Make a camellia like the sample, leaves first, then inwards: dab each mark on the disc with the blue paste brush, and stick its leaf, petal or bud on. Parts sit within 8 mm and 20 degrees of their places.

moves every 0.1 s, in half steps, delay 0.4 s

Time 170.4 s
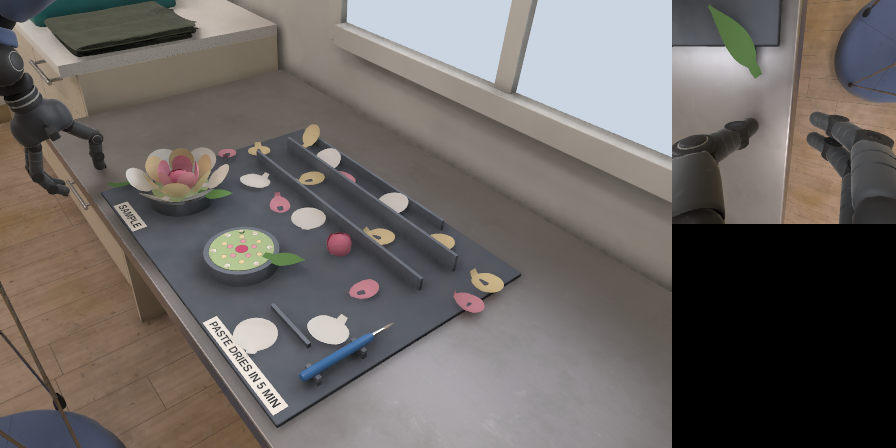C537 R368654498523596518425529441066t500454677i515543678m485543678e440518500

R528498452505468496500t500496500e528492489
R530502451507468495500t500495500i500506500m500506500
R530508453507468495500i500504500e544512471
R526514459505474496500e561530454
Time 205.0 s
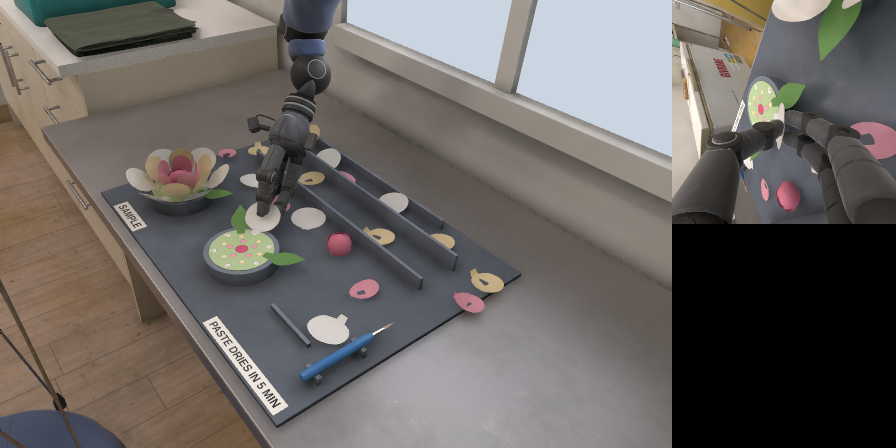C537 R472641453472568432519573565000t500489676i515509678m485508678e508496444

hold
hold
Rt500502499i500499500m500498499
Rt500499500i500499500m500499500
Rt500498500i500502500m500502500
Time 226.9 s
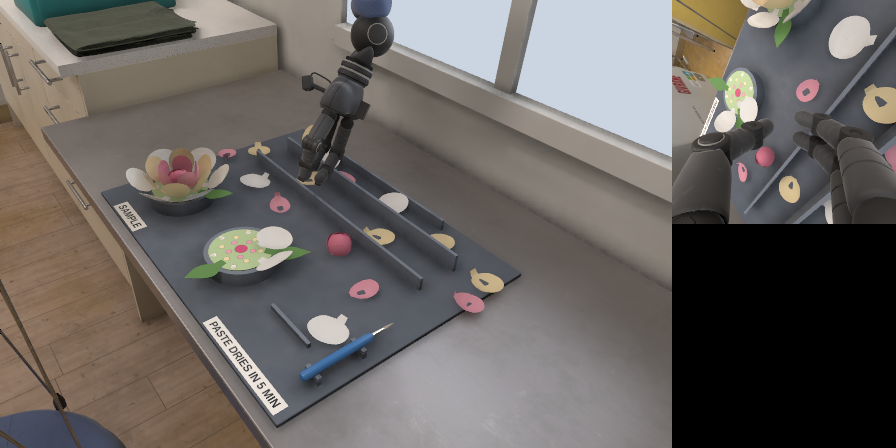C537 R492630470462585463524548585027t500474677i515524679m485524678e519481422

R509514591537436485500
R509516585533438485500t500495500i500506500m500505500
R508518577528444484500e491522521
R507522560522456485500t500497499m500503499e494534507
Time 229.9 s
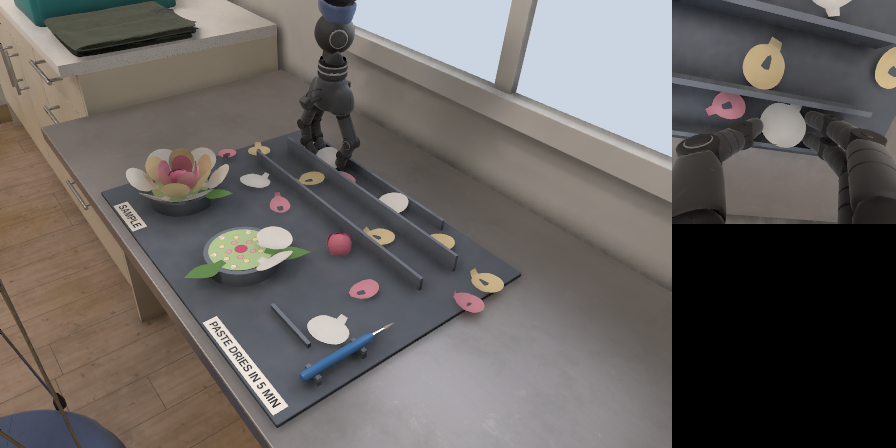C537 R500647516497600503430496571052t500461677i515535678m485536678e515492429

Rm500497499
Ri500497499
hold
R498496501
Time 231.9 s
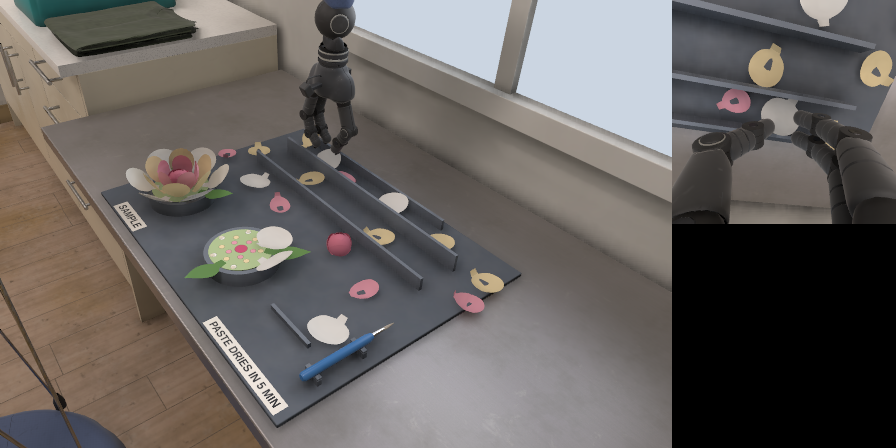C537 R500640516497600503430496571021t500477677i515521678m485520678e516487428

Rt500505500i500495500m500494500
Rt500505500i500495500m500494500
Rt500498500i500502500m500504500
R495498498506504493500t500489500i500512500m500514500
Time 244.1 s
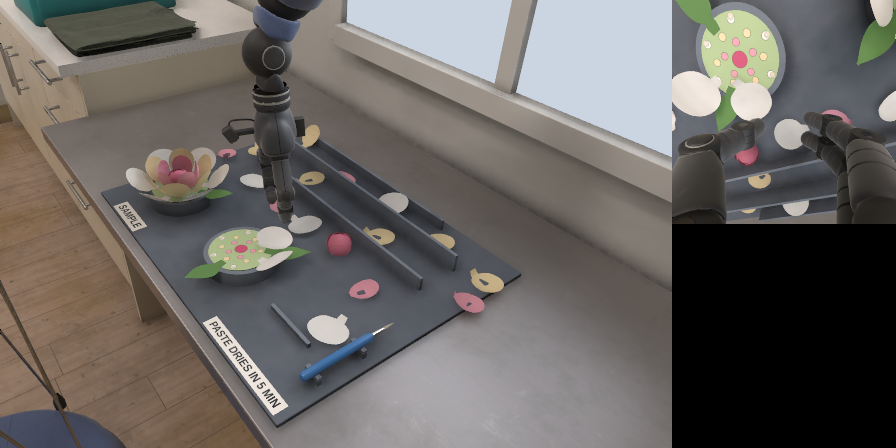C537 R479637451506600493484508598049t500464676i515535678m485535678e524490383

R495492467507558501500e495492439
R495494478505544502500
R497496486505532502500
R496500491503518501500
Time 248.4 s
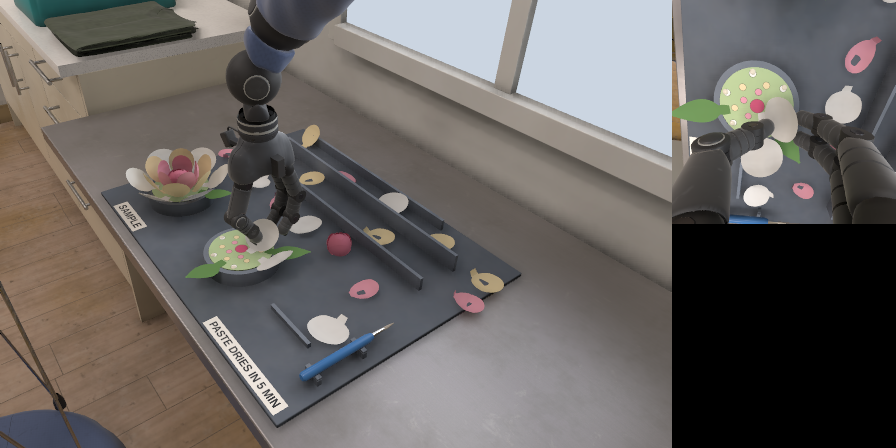C537 R474638434502600502570498571022t500477677i515522678m485522678e522490357

R492490497t500504500i500495500m500495500
Rt500504500i500495500m500495500
Rt500504500i500495500
R497496499t500504500i500495500m500495500
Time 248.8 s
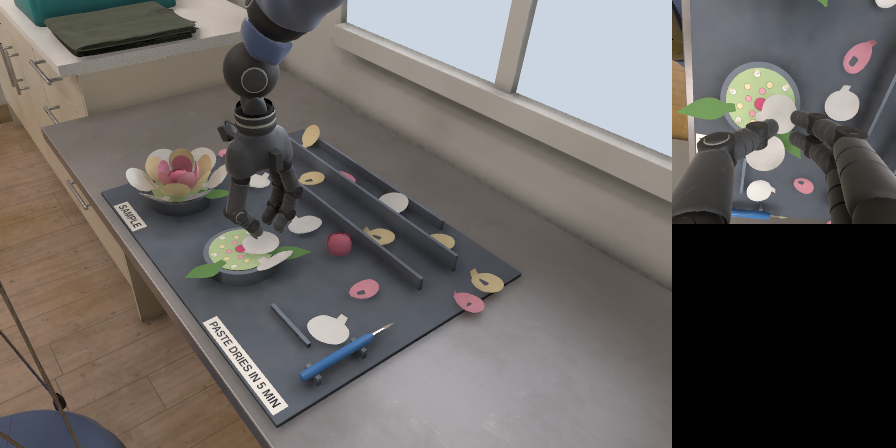C537 R474635433502600502570498571012t500482676i515517678m485516678e522489355

R497494499t500504500i500495500m500495500
R497492499t500504500i500495500m500495500
R497488499t500502499i500498499m500498499
R497484499t500505498i500496498m500496498
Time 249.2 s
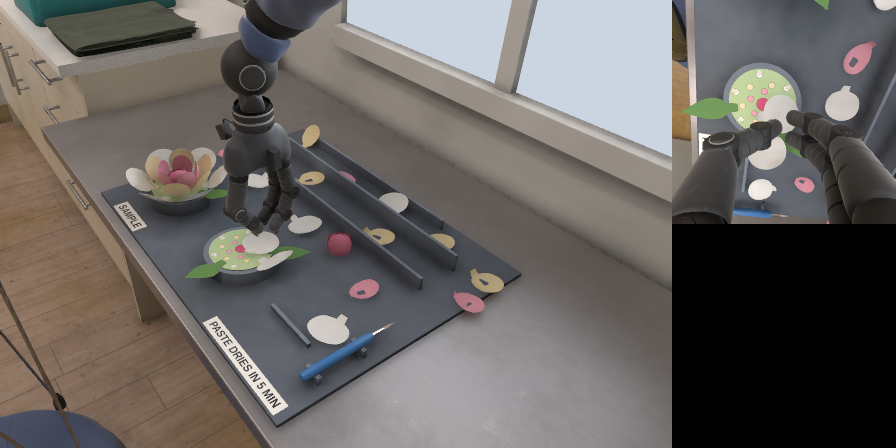C537 R473634433502600502570498571002t500487676i515512678m485512678e522489355

R497478499
R497474499i500497499
R496482502t500501500i500499500m500499500
R496492502
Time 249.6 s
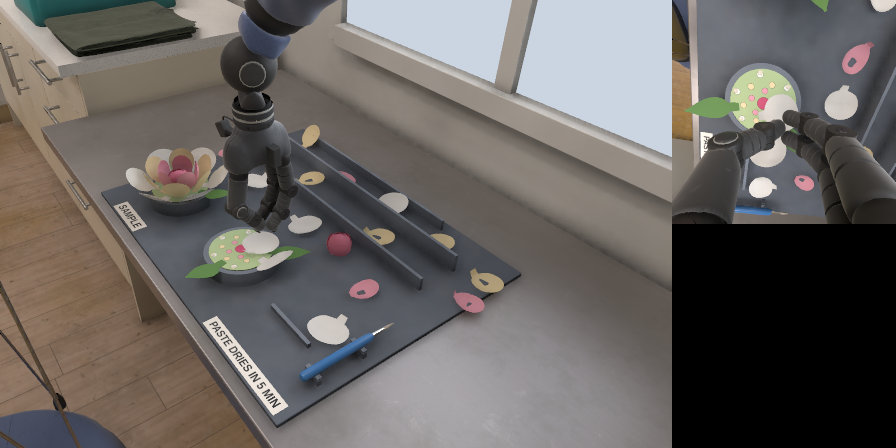C537 R473633433501600502570498571000t500491676i515507678m485507678e522489354

hold
hold
R496500502501498497500t500500499i500499500m500500499
R496504502501494497500t500498500i500502500m500502500
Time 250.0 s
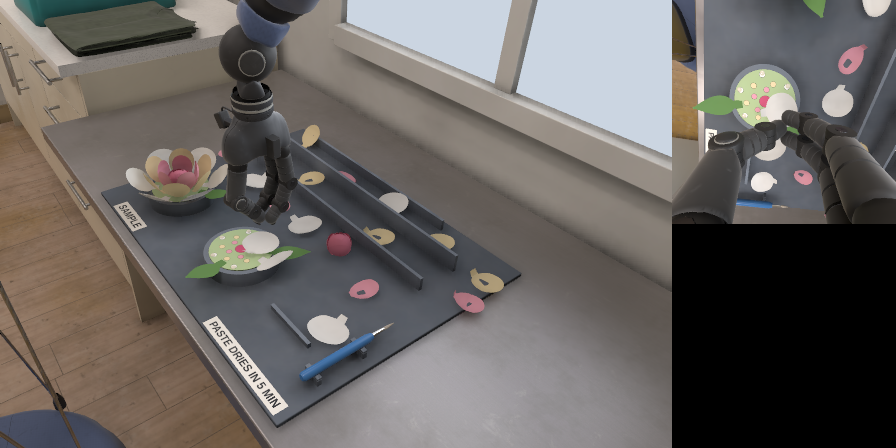C537 R473629432501600502570498571000t500492676i515506677m485506677e522487352

R496506502501490497500t500488501i500512501m500512501
R496504502502490499500t500494501i500507500m500506501
R494504502504490498500t500489501i500512501m500512501
R494506502503490497500t500497500i500504500m500504500
R496506502503490497500t500489500i500511500m500511500
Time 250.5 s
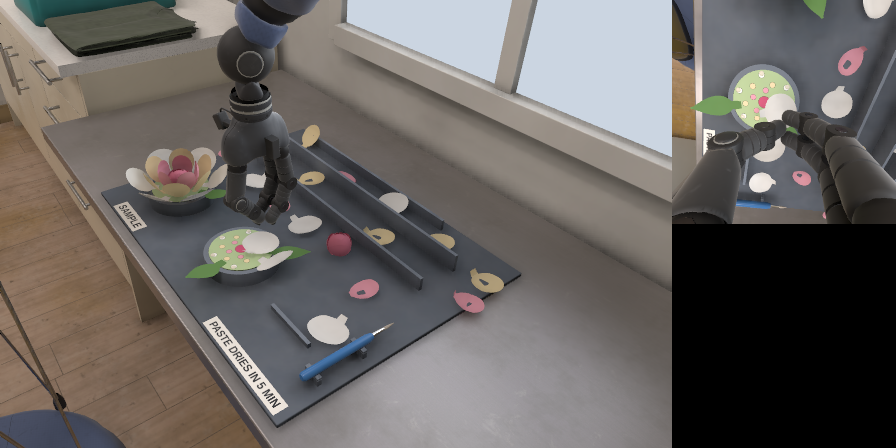C537 R473630433502600502569497573000t500491675i515506678m485507677e522488353

R497506503501490497500t500497500i500503500m500503500
R496506502502494499500t500490500i500510500m500510500
R496506502502496499500t500486500i500514500m500514500
R497504499
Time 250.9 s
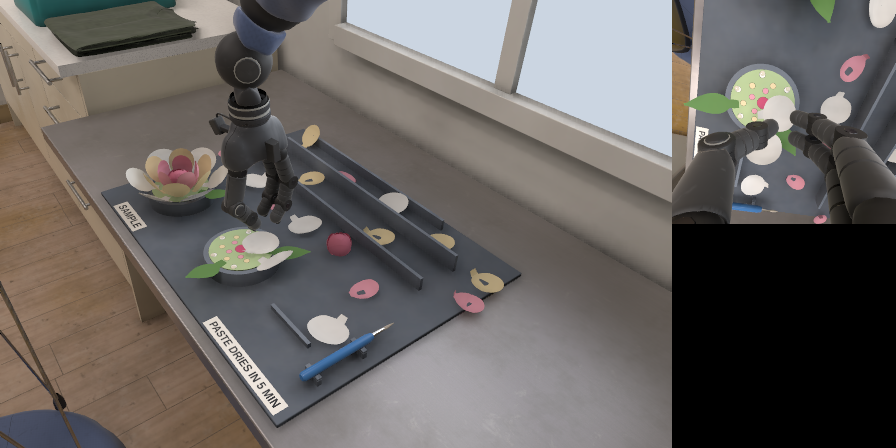C537 R473632433504600504563494578015t500480677i515518678m485518678e522488353

R497506499m500509500
R497516499
R496524500e500506511
R496522500
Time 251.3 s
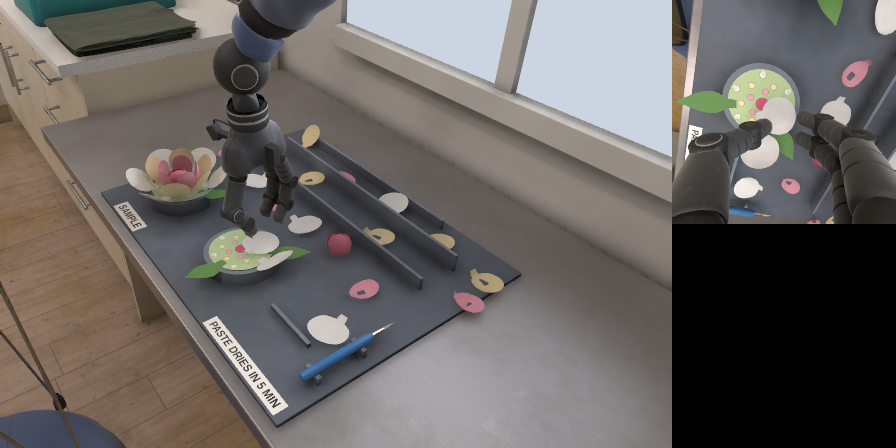C537 R472633434504600505559493580030t500473677i515525678m485525678e522489353

R497514499
R497510497
R497506497
R496502500
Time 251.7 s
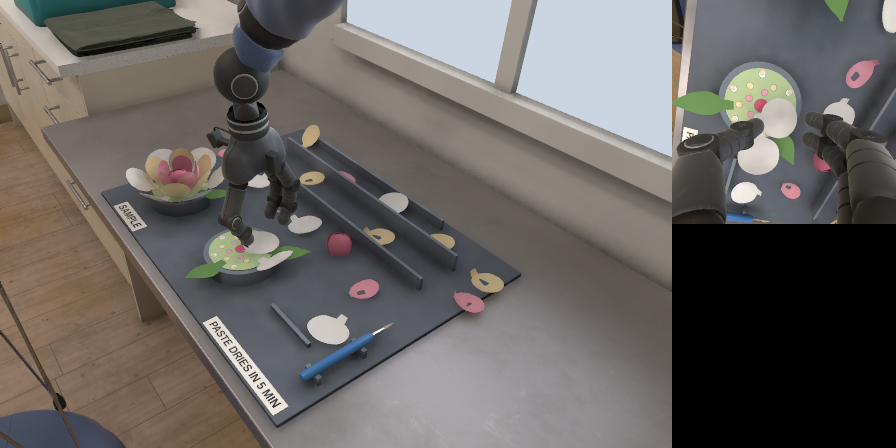C537 R472636434504600506558493581051t500462677i515536678m485536678e522491355

R498500501
hold
R497498499
hold
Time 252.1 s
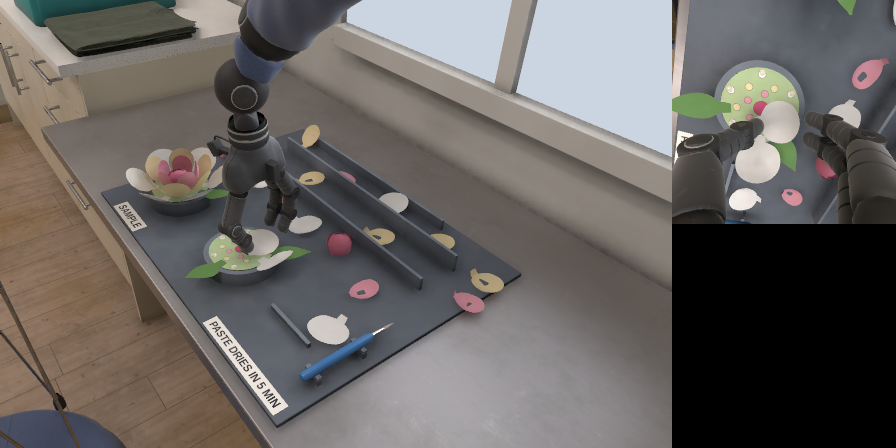C537 R472640434504600506558493581052t500462677i515536678m485537678e522492356

hold
hold
hold
hold
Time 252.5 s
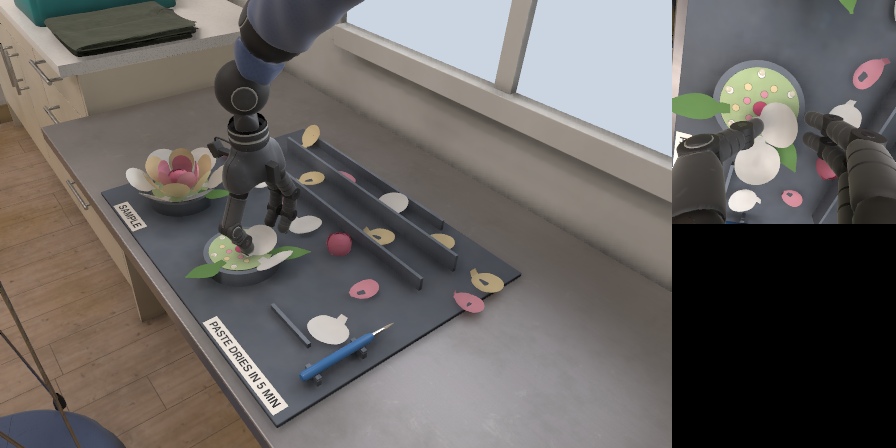C537 R472641434504600506558493581052t500462677i515536678m485537678e522492356

hold
hold
hold
hold
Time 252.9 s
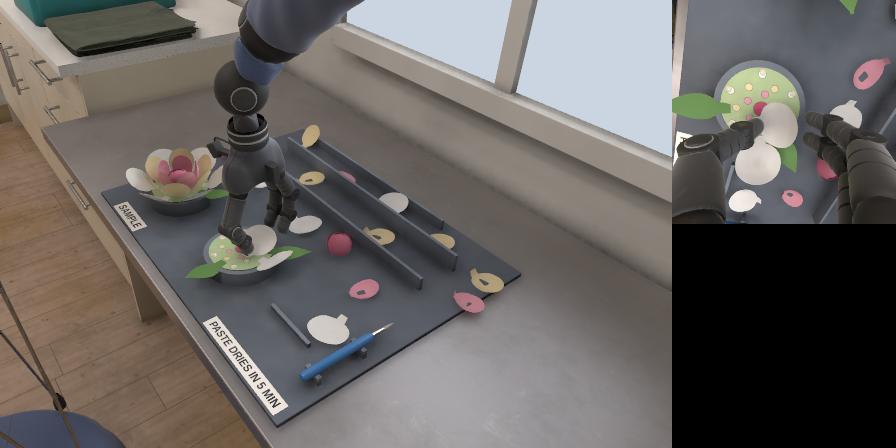C537 R472641434504600506558493581052t500462677i515536678m485537678e522492356

hold
hold
hold
hold
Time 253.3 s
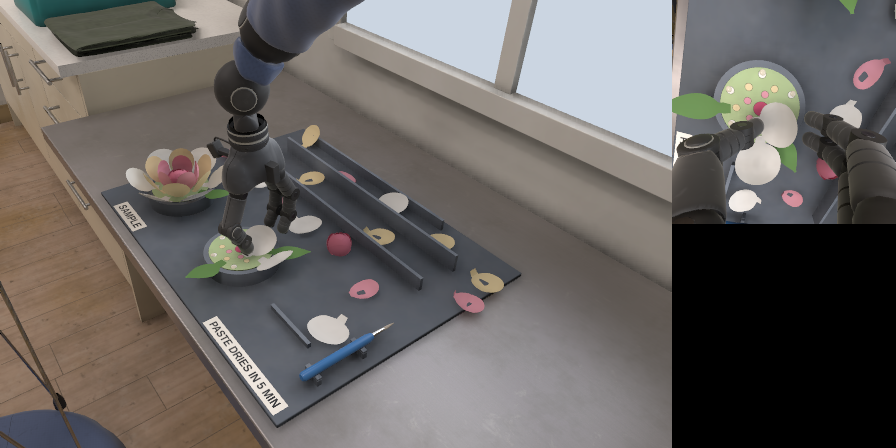C537 R472641434504600506558493581052t500462677i515536678m485537678e522492356

hold
hold
hold
hold
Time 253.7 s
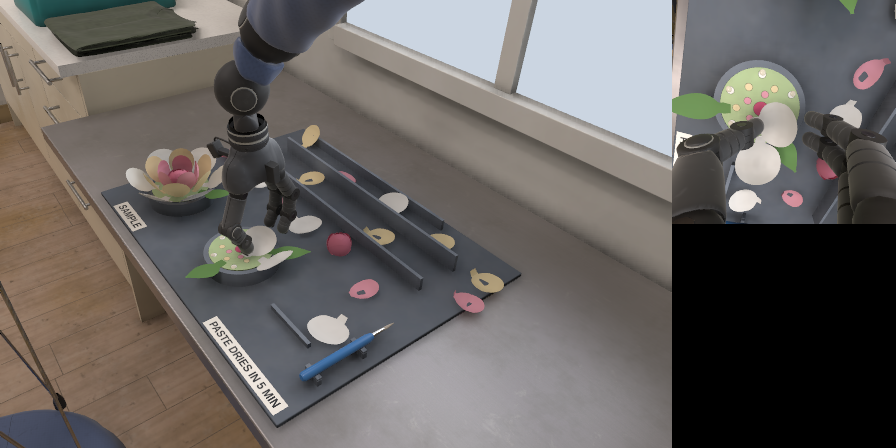C537 R472641434504600506558493581052t500462677i515536678m485537678e522492356

hold
hold
hold
hold
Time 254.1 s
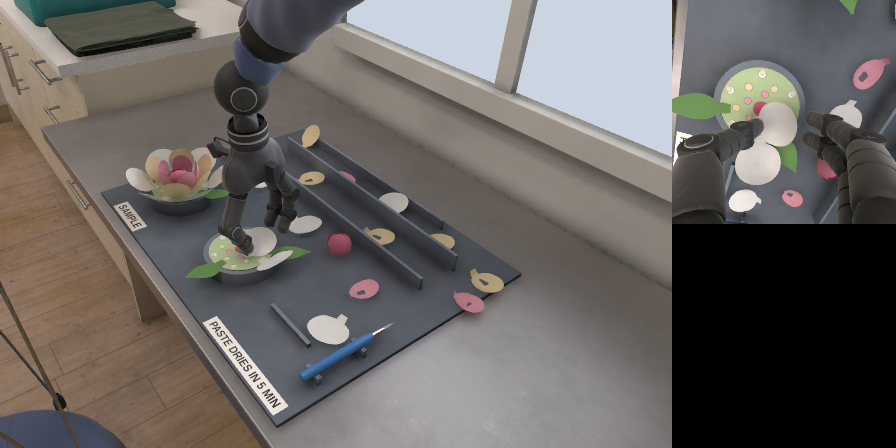C537 R472641434504600506558493581052t500462677i515536678m485537678e522492356

R497498499t500501500m500499500
R497500499t500503500i500497500m500497500
R497502499t500503499
R497500499t500502500
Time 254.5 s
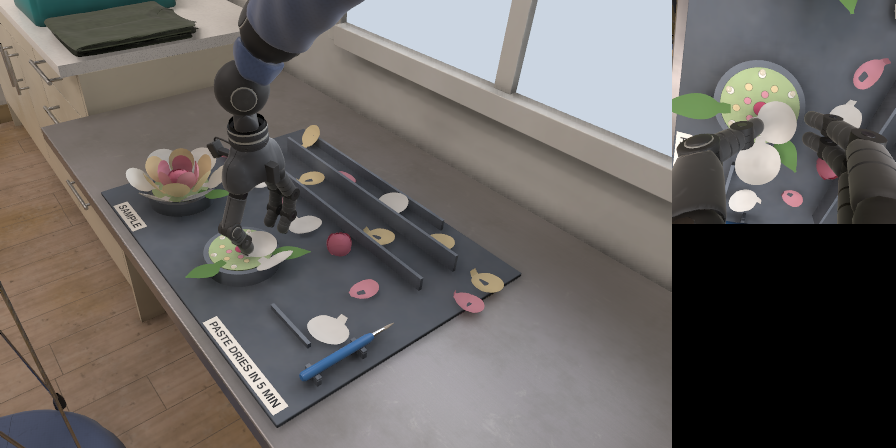C537 R472641434504600506558493581052t500462677i515536678m485537678e522492356

Rt500503499i500498499m500498499
R497498499t500501501i500499500m500499500
Ri500501500
Ri500501500
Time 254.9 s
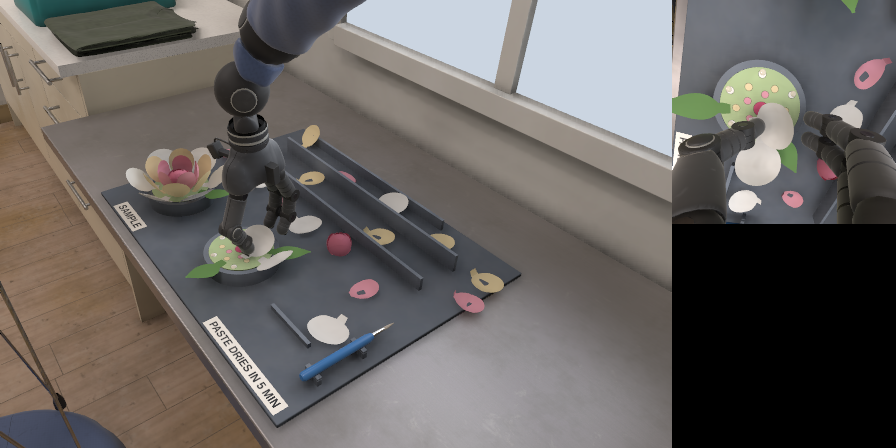C537 R472641433504600506558493581049t500464677i515535678m485535678e522492356

Rt500499500
hold
hold
Rt500499500
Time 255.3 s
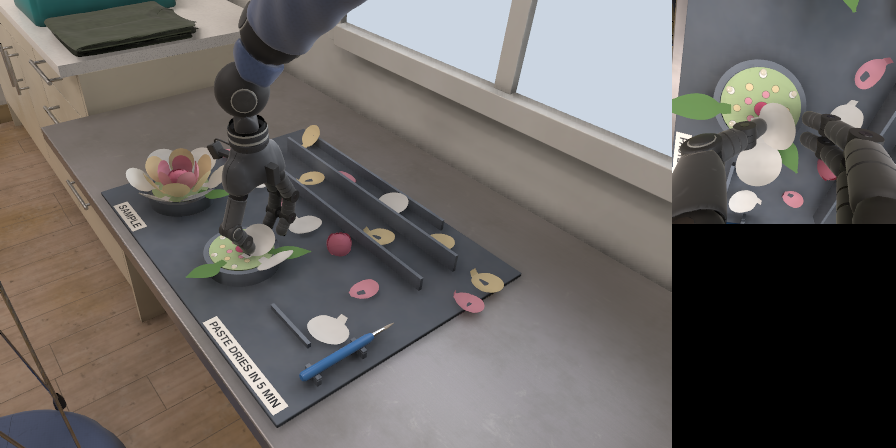C537 R472641433504600506558493581044t500466677i515533678m485533678e522492356

hold
Rt500498500
hold
hold
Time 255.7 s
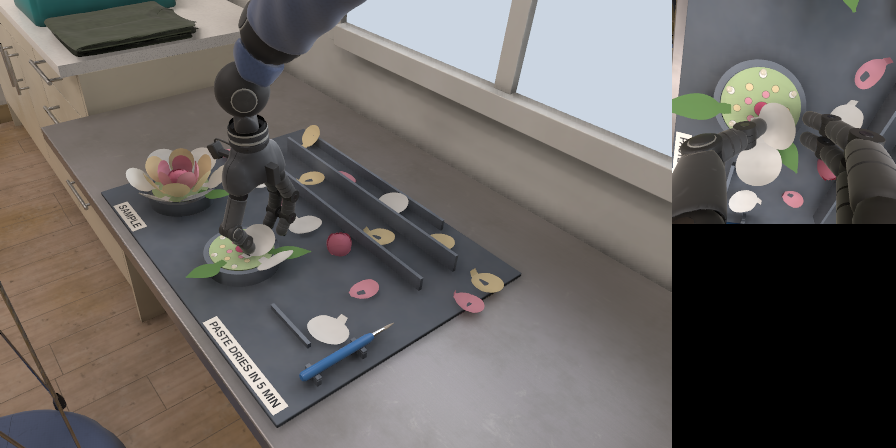C537 R472641433504600506558493581045t500466676i515533678m485533678e522492356

Rt500499501
Rt500500501
hold
hold
